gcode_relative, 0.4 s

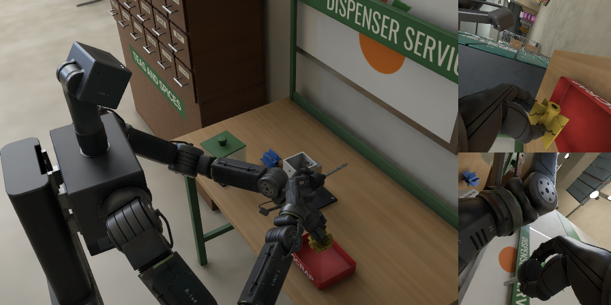R 561 -150 1047, 99 14 0, -13 90 41, 33, tips 13 16 104, 20 61 105, 5 62 105, -9 36 47, -18 35 43. L 562 -185 867, 50 -17 -85, 0 98 -20, 18, tips 12 -24 104, 20 -54 105, 6 -56 105, -8 -36 47, -18 -35 43. Base. Camera 1 -973 1945, 29 73 -62, 91 -42 -7

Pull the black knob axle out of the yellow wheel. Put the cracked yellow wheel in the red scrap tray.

T1 G91 G1 X0.0 Y0.0 Z0.0 A0.0 B0.0 C0.0 S18.5
T2 G91 G1 X0.1 Y0.4 Z-40.4 A0.3 B0.8 C0.0 S3.2
T2 M100 (middle) 0.0 1.2 -0.9
